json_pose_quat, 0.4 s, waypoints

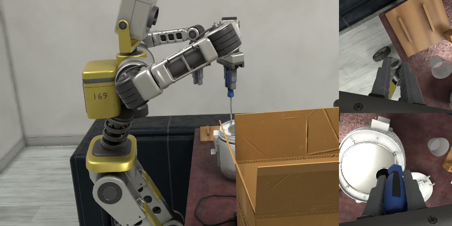R 376 42 322, -1 2 -100, -37 93 2, 24. L 290 391 243, -1 0 -100, 69 -73 0, 15. Base. Camera 128 -1618 817, 1 94 -33, 100 -4 -7
{"right": {"position": [0.376, 0.042, 0.322], "rotation": [0.001, 0.190, -0.982, -0.012], "gripper": 0.024}, "left": {"position": [0.290, 0.391, 0.243], "rotation": [0.001, -0.929, -0.370, 0.003], "gripper": 0.015}, "base": [0.000, 0.000, 0.000]}

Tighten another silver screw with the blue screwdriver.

{"right": {"position": [0.373, 0.043, 0.317], "rotation": [-0.005, -0.262, -0.965, -0.006], "gripper": 0.000}}
